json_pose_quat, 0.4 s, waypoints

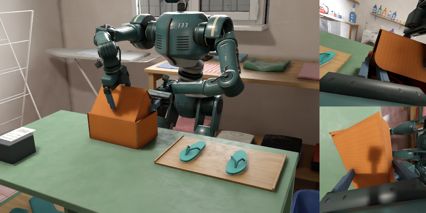R 515 -3 169, -30 -3 -95, -95 -6 31, 108. L 473 97 130, 98 13 -12, 14 -99 7, 20. Base. Camera 1489 821 565, -79 -52 -33, -54 84 -3
{"right": {"position": [0.515, -0.003, 0.169], "rotation": [0.116, 0.719, -0.677, -0.102], "gripper": 0.108}, "left": {"position": [0.473, 0.097, 0.130], "rotation": [0.022, -0.745, -0.074, -0.663], "gripper": 0.020}, "base": [0.000, 0.000, 0.000]}

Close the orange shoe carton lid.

{"right": {"position": [0.515, -0.003, 0.166], "rotation": [0.116, 0.719, -0.678, -0.102]}, "left": {"position": [0.467, 0.097, 0.130], "rotation": [0.021, -0.745, -0.074, -0.663]}}
